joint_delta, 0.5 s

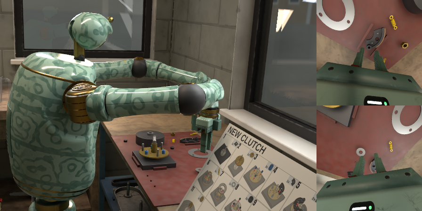R joints 112 34 -103 94 -111 100 -104, 535 -166 91, -1 0 -100, 75 66 -1, 28. L joints 108 15 -106 60 132 -98 93, 627 125 68, 0 0 -100, -35 94 0, 29. Torso joints 257. Base. Camera -57 -1375 571, 31 92 -24, 95 -30 5

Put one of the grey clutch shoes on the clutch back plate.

R469469483357505475415500 L500500500500500500500500 B500500500
